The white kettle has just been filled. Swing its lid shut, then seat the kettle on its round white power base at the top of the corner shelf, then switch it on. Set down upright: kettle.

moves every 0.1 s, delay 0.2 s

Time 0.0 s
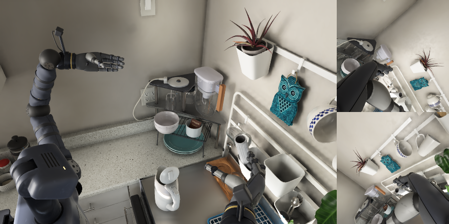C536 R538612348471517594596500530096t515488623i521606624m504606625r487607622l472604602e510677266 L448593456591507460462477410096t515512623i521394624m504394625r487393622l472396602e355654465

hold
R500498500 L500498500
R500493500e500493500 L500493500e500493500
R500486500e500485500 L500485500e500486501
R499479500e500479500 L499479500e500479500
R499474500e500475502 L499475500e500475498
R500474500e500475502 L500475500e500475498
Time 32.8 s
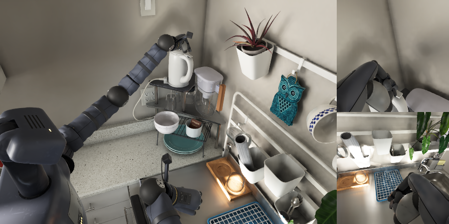C536 R518682372508585553598504478000t521544580i517548625m506543574r490540566l478539560e514648276 L528614537552577537497546411000t521456580i517453624m506457574r490460566l478461560e445639467

L500510500
L500509499
L500507500e496503504
L500507500
hold
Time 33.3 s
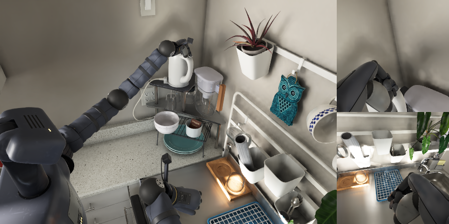C536 R518682372508585553598504478000t521544580i517548625m506543574r490540566l478539560e514648276 L529620537553576538497546411000t521456580i517453624m506457574r490460566l478461560e444643469

hold
hold
L499496501
L497488500
L494478497
L490474493
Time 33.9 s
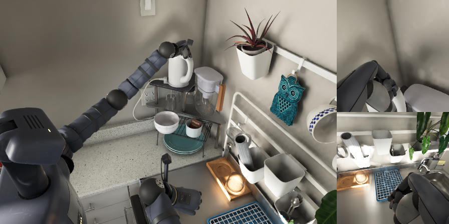C536 R518682372508585553598504478000t521544580i517548625m506543574r490540566l478539560e514648276 L529619538553576537497546411000t521456580i517453624m506457574r490460566l478461560e444642469

L480475487
L469480482
L462484480
L461486480
L468489482
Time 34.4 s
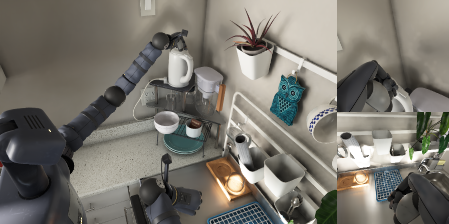C536 R518682372508585553598505478000t521544580i517548625m506543574r490540566l478539560e514648276 L518608531553576538497546411000t521456580i517453624m506457574r490460566l478461560e438642472

L477492486e485500508
L489496492
hold
L500500500
hold
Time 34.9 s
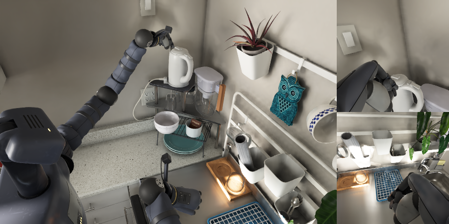C536 R518682372508585553598504478000t521544580i517548625m506543574r490540566l478539560e514648276 L506603525553576538497546411000t521456580i517453624m506457574r490460566l478461560e431643476

hold
hold
hold
L499499500
hold
